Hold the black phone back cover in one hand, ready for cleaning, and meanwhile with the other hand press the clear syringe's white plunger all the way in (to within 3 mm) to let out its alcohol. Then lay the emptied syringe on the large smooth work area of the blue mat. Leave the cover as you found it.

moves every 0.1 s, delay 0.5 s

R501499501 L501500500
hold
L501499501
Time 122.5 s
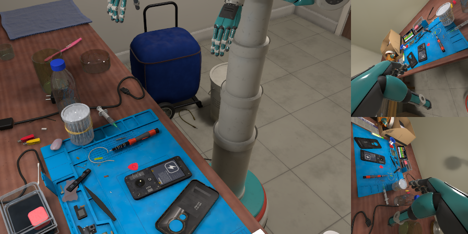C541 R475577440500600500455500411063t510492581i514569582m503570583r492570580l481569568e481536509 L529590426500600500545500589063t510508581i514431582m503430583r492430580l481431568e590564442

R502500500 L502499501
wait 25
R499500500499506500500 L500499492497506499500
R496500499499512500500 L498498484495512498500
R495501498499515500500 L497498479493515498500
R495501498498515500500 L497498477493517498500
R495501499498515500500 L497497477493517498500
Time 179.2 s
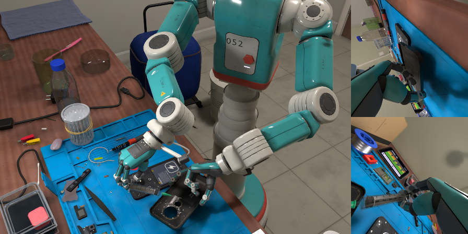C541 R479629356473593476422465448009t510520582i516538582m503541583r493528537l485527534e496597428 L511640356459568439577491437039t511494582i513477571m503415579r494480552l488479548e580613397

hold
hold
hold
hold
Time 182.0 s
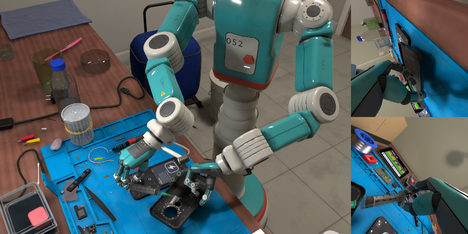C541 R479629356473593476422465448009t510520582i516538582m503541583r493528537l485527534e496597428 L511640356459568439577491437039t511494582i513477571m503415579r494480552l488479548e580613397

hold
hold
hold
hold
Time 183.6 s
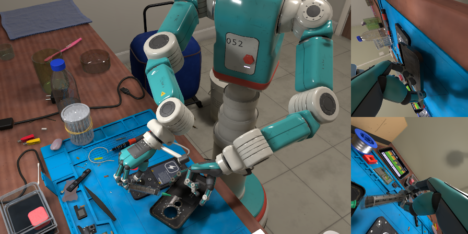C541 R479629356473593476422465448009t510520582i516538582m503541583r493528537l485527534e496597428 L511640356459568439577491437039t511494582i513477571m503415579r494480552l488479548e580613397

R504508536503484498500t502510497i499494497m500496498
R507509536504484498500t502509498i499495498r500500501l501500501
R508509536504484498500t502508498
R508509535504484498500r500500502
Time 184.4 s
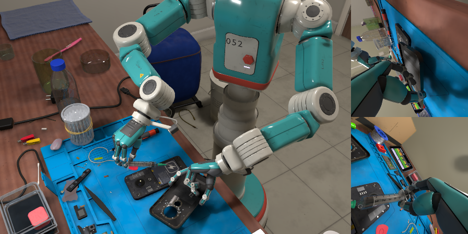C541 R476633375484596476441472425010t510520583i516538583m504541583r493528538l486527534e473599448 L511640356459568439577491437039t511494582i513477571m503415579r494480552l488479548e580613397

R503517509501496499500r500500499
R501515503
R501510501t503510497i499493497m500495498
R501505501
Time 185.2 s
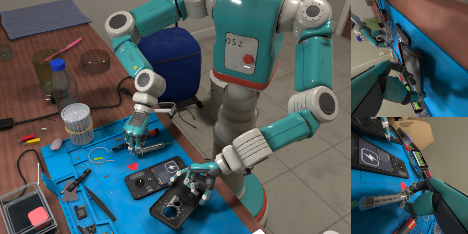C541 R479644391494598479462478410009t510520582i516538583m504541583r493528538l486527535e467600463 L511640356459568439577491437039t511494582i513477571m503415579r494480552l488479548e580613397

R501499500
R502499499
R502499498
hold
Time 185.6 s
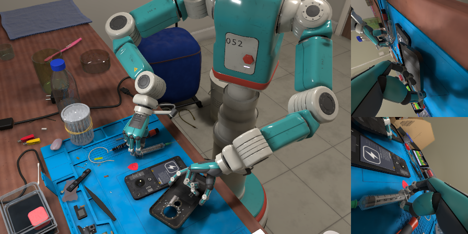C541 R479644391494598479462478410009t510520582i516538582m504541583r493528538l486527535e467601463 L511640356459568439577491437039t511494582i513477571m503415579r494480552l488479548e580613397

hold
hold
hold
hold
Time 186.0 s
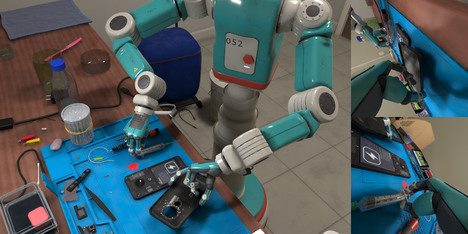C541 R480644390494598479462478410009t510520582i516538582m504541583r493528538l486527535e467601462 L511640356459568439577491437039t511494582i513477571m503415579r494480552l488479548e580613397

hold
hold
hold
hold
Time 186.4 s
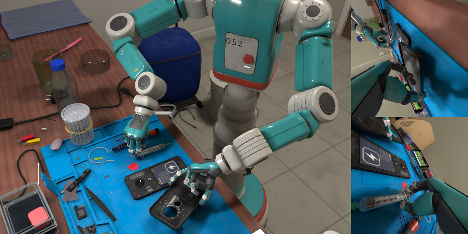C541 R480644390494598479462478410009t510520582i516538582m504541583r493528538l486527535e467601462 L511640356459568439577491437039t511494582i513477571m503415579r494480552l488479548e580613397

hold
hold
hold
hold
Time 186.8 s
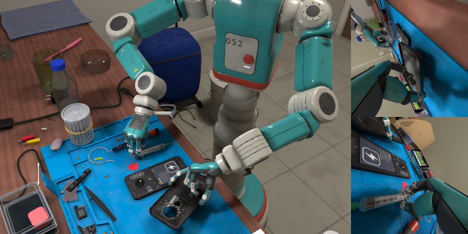C541 R480644390494598479462478410009t510520582i516538582m504541583r493528538l486527535e467601462 L511640356459568439577491437039t511494582i513477571m503415579r494480552l488479548e580613397

hold
hold
hold
hold
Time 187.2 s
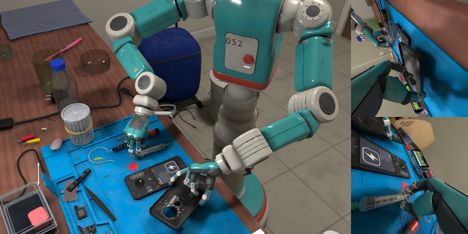C541 R480644390494598479462478410009t510520582i516538582m504541583r493528538l486527535e467601462 L511640356459568439577491437039t511494582i513477571m503415579r494480552l488479548e580613397

hold
hold
hold
hold
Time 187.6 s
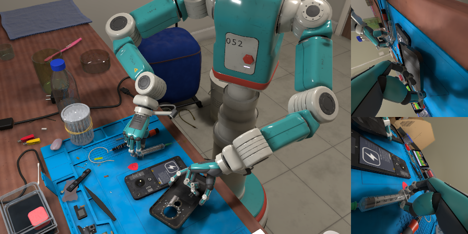C541 R480644390494598479462478410009t510520582i516538582m504541583r493528538l486527535e467601462 L511640356459568439577491437039t511494582i513477571m503415579r494480552l488479548e580613397

hold
hold
hold
hold
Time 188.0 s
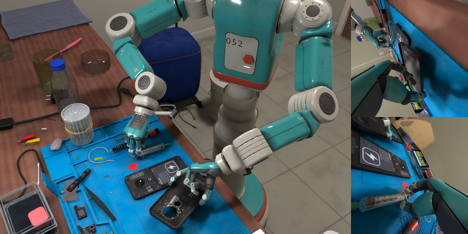C541 R480644390494598479462478410009t510520582i516538582m504541583r493528538l486527535e467601462 L511640356459568439577491437039t511494582i513477571m503415579r494480552l488479548e580613397

hold
hold
hold
hold
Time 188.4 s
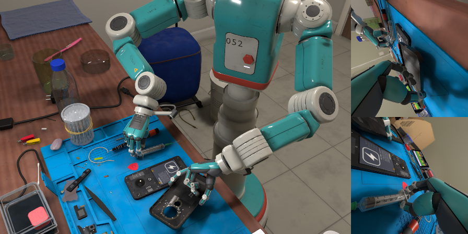C541 R480644390494598479462478410009t510520582i516538582m504541583r493528538l486527535e467601462 L511640356459568439577491437039t511494582i513477571m503415579r494480552l488479548e580613397

hold
R497500500
R494501499
R494501500
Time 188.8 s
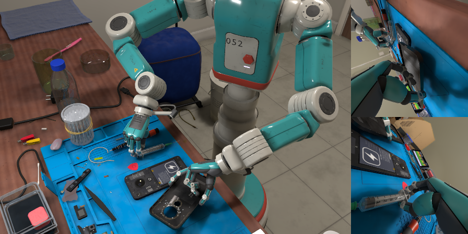C541 R480644390494598479462478410009t510520582i516538582m504541583r493528538l486527535e467601462 L511640356459568439577491437039t511494582i513477571m503415579r494480552l488479548e580613397

R496501500
Rt502512497l500500499 L501499501
Rt502513496i497492497r500500499
Rt501514496m500495498
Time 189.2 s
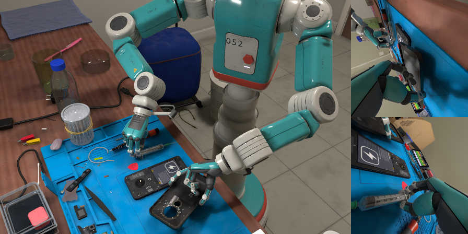C541 R478645390494598479462478410009t510519582i517537582m504540583r493528538l486527535e467601462 L511640356459568439577491437039t511494582i513477571m503415579r494480552l488479548e580613397

hold
hold
Rt499493500i500503500m500503500
Rt499491500
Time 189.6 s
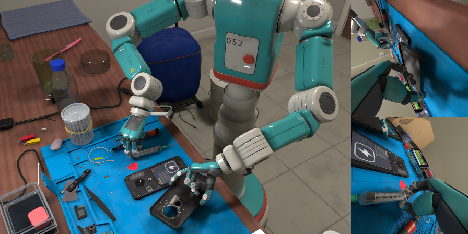C541 R477645390494598479462478410009t512519582i516538582m504540583r493528538l485527534e467600463 L511640356459568439577491437039t511494582i513477571m503415579r494480552l488479548e580613397

Rt499490500i499503500m501503499
Rt499489500i499503500m501503499
Rm501503500
Rt499489500i500503500m501503501
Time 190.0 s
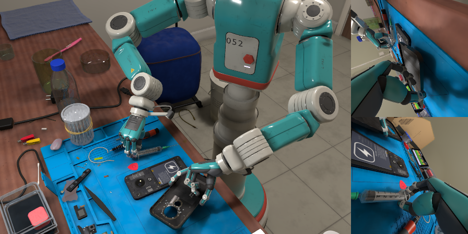C541 R477645390494598479462479410010t511519582i515538582m504540583r493528537l485527534e467600462 L511640356459568439577491437039t511494582i513477571m503415579r494480552l488479548e580613397

Rt499489500m501501501
Rt500489500i501502500m500498501
Ri501502500
Rt500489501i501502500m499497500
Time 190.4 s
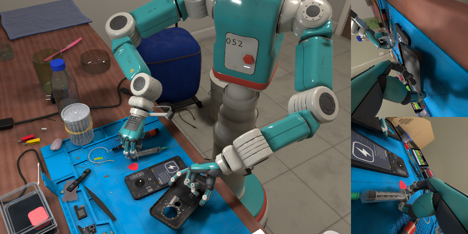C541 R477645390494598479462478410017t512516581i515542582m504544582r493528537l485527534e467600462 L511640356459568439577491437039t511494582i513477571m503415579r494480552l488479548e580613397

Rt499490501i501502500m499496499
Rt498490501i500503500
Rt498491501i500503500m500500499
R501501502t498492501i500504500 L502500500501500499500
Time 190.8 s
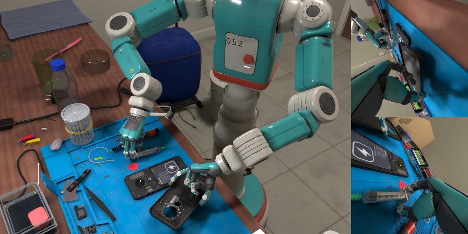C541 R477645390494598479462478410022t512512581i516545582m504544584r493528537l485527534e467600463 L511640356459568439577491437039t511494582i513477571m503415579r494480552l488479548e580613397

R501499502i500504500 L505503496504500497500
R501497502i500504500m500501500 L507507493506500496500
R501495501i500504500 L507509493506500496500
R501494501i500504500 L505509496505500496500
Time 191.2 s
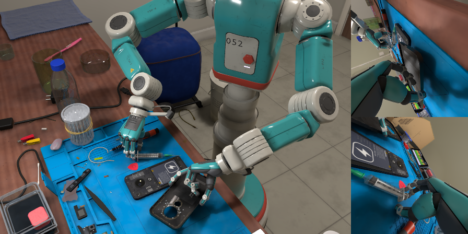C541 R477644390494598479462478410023t511511582i516548582m503541583r493528537l485527534e467600463 L511640356459568439577491437039t511494582i513477571m503415579r494480552l488479548e580613397

R502493501i499502500 L503508499504500497500
R502493501i498501500m499501500 L502505501503500498500
R501495501 L502502502
hold
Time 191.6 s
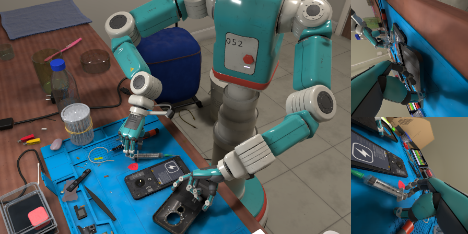C541 R477643390494598479462479410033t510504582i516552582m504543583r493528537l485527534e467600463 L513643353462574444577492437039t511494582i513477571m503415579r494480552l488479548e577611396

hold
hold
hold
hold
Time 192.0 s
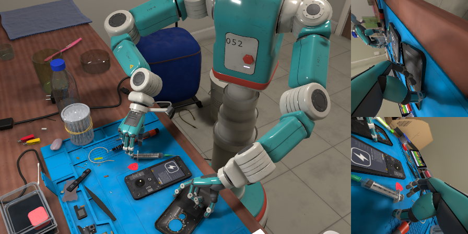C541 R477641390494598479462478410036t509503582i515555582m503543583r493528537l485527534e466599463 L513646352465578448577492436039t510494582i513477571m503415579r494480552l488479548e574610396

hold
hold
hold
hold
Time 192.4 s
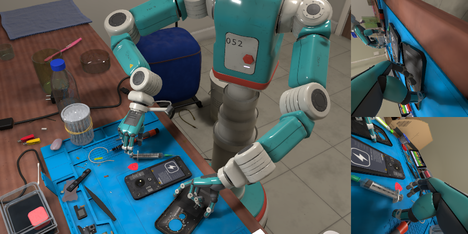C541 R477641390494598479462478410036t509503582i514555582m503544583r493528537l485527534e466599463 L513646352465578448577492436039t510494582i513477571m503415579r494480552l488479548e574610396

hold
hold
hold
hold
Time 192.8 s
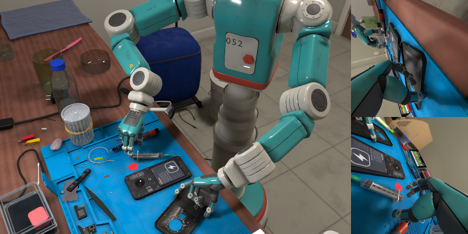C541 R477641390494598479462478410036t509503582i514555582m503544583r493528537l485527534e466599463 L513646352465578448577492436039t510494582i513477571m503415579r494480552l488479548e574610396

hold
hold
hold
hold
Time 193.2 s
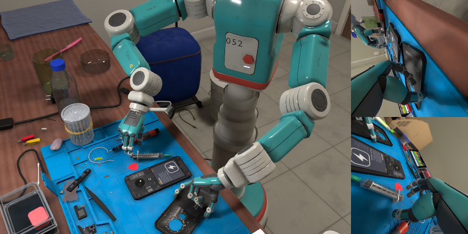C541 R477641390494598479462478410036t509503582i514555582m503544583r493528537l485527534e466599463 L513646352465578448577492436039t510494582i513477571m503415579r494480552l488479548e574610396

hold
hold
hold
hold
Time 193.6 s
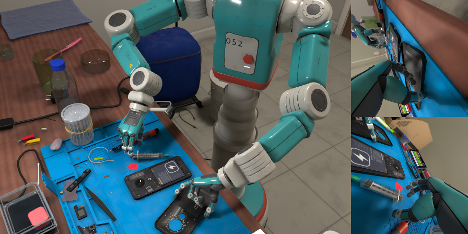C541 R477641390494598479462478410036t509503582i514555582m503544583r493528537l485527534e466599463 L513646352465578448577492436039t510494582i513477571m503415579r494480552l488479548e574610396

hold
hold
hold
hold
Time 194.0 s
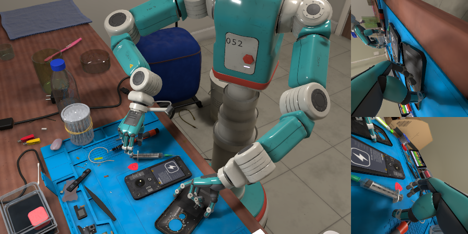C541 R477641390494598479462478410036t509503582i514555582m503544583r493528537l485527534e466599463 L513646352465578448577492436039t510494582i513477571m503415579r494480552l488479548e574610396

hold
hold
hold
hold
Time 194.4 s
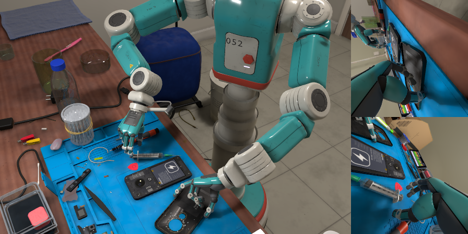C541 R477641390494598479462478410036t509503582i514555582m503544583r493528537l485527534e466599463 L513646352465578448577492436039t510494582i513477571m503415579r494480552l488479548e574610396

hold
hold
hold
hold
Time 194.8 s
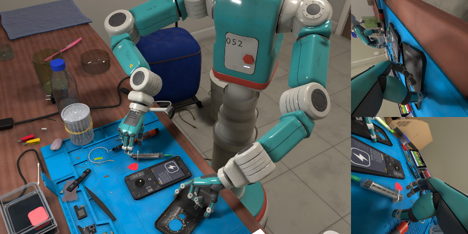C541 R477641390494598479462478410036t509503582i514555582m503544583r493528537l485527534e466599463 L513646352465578448577492436039t510494582i513477571m503415579r494480552l488479548e574610396

hold
hold
hold
hold
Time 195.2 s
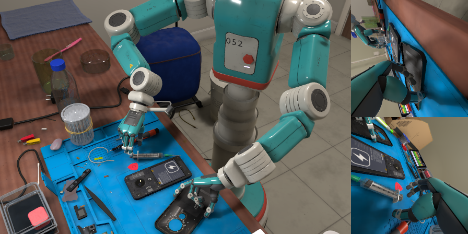C541 R477641390494598479462478410036t509503582i514555582m503544583r493528537l485527534e466599463 L513646352465578448577492436039t510494582i513477571m503415579r494480552l488479548e574610396

hold
hold
hold
hold
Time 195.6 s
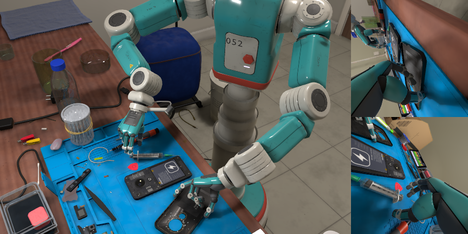C541 R477641390494598479462478410036t509503582i514555582m503544583r493528537l485527534e466599463 L513646352465578448577492436039t510494582i513477571m503415579r494480552l488479548e574610396

Lt499503500m500497498
Lt499500501m500496498
Lt499499501m500496497
Lt500499501m500498499
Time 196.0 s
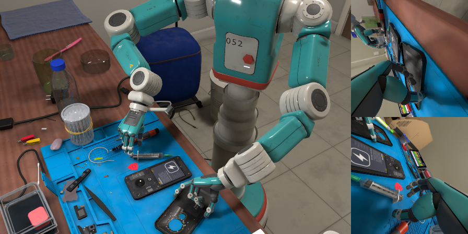C541 R477641390494598479462478410036t509503582i514555582m503544583r493528537l485527534e466599463 L513646352465578448577492436039t510494582i513477571m503415579r494480552l488479548e574610396

Lt500499501
Lt499500500m500501501
Lt499504500
Lt498509498
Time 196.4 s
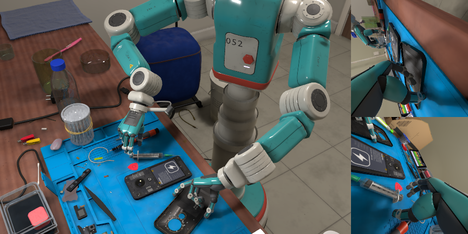C541 R477641390494598479462478410036t509503582i514555582m503544583r493528537l485527534e466599463 L513646352465578448577492436042t508495583i513477571m503411577r494480552l488479548e574610396

Lt499509498
Lt500507498
hold
Lt501501500
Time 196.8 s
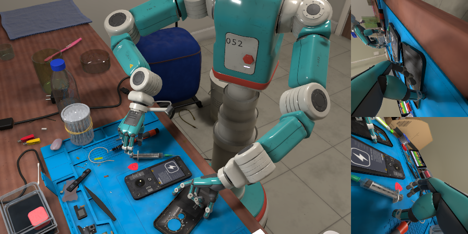C541 R477641390494598479462478410036t509503582i514555582m503544583r493528537l485527534e466599463 L513646352465578448577492436042t508496584i513477571m503411577r494480552l488479548e574610396

hold
hold
L502499501
hold
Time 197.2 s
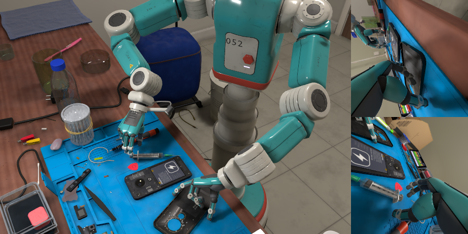C541 R477641390494598479462478410036t509503582i514555582m503544583r493528537l485527534e466599463 L513646352465578448577492436051t507505581i513477571m503411578r494480552l488479548e574610396

L502499501
hold
hold
hold
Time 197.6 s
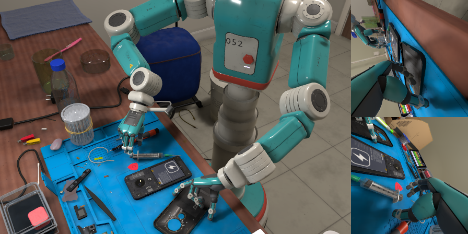C541 R477641390494598479462478410036t509503582i514555582m503544583r493528537l485527534e466599463 L513646352465578448577492436051t508505582i513477571m503411578r494480552l488479548e574610396

R502496503 L501494502
R503492505 L502489502
R505487508 L503481503
R506483511 L505475506
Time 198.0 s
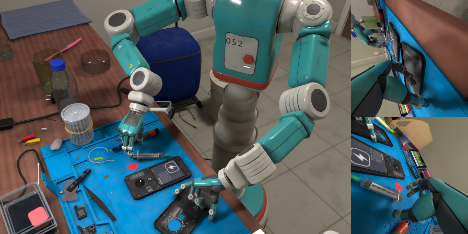C541 R477641390494598479462478410036t509503582i514555582m503544583r493528537l485527534e466599463 L514646352465578448577492436051t508505582i513477571m503411578r494480552l488479548e574610396

R507478515 L510471513e521495495
R508474517 L515470519
R508477515 L515475519
R506483511 L511482515
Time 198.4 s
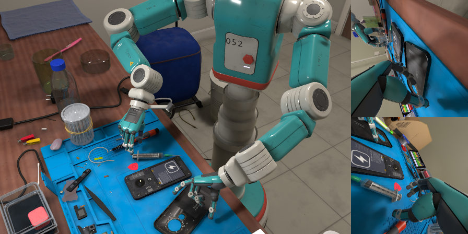C541 R478637392494598479462478410036t509503582i514555582m503544583r493528537l485527534e466598464 L514641352465578448577492436051t508505582i513477571m503411578r494480552l488479548e575609395

R503490506 L506490509
hold
hold
hold
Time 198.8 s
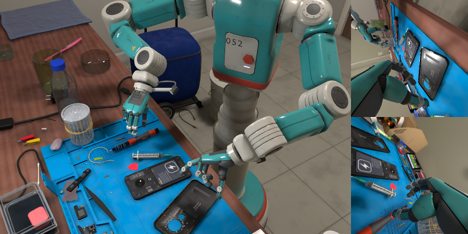C541 R481629398494598479462478410036t509503582i514555582m503544583r493528537l485527534e464594469 L519631358465577448577492436051t508505582i513477571m503411578r494480552l488479548e586608393

hold
hold
hold
hold
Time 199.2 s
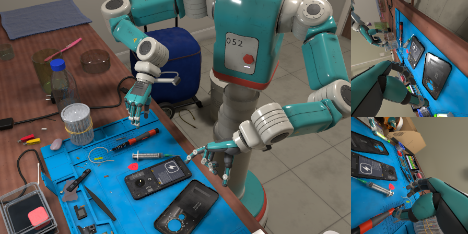C541 R481626399494598479462478410036t509503582i514555582m503544583r493528537l485527534e464593470 L520628360465578448577492436051t508505582i513477571m503411578r494480552l488479548e588607393

hold
hold
hold
hold
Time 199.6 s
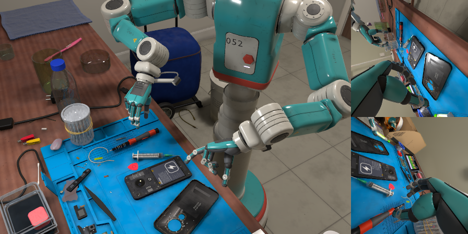C541 R481626399494598479462478410036t509503582i514555582m503544583r493528537l485527534e464593470 L520628360465578448577492436051t508505582i513477571m503411578r494480552l488479548e588607393

hold
hold
hold
hold
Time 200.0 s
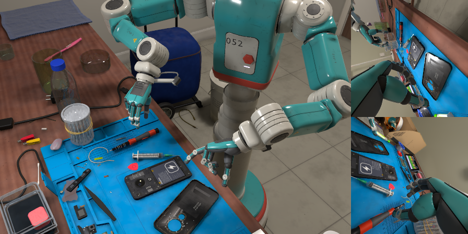C541 R481626399494598479462478410036t509503582i514555582m503544583r493528537l485527534e464593470 L520628360465578448577492436051t508505582i513477571m503411578r494480552l488479548e588607393

hold
hold
hold
hold
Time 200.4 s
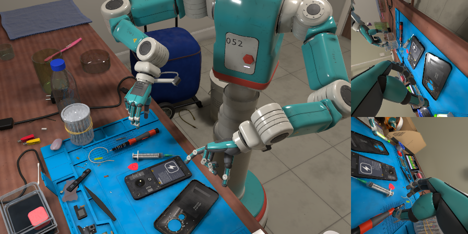C541 R481626399494598479462478410036t509503582i514555582m503544583r493528537l485527534e464593470 L520628360465578448577492436051t508505582i513477571m503411578r494480552l488479548e588607393

hold
hold
hold
hold
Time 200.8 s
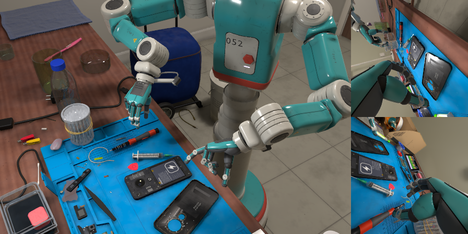C541 R481626399494598479462478410036t509503582i514555582m503544583r493528537l485527534e464593470 L520628360465578448577492436051t508505582i513477571m503411578r494480552l488479548e588607393

hold
hold
hold
hold
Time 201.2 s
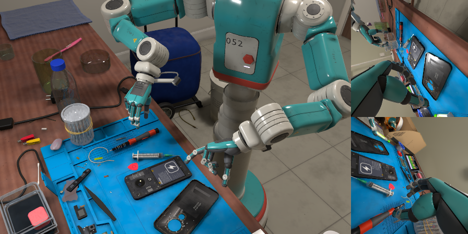C541 R481626399494598479462478410036t509503582i514555582m503544583r493528537l485527534e464593470 L520628360465578448577492436051t508505582i513477571m503411578r494480552l488479548e588607393

done
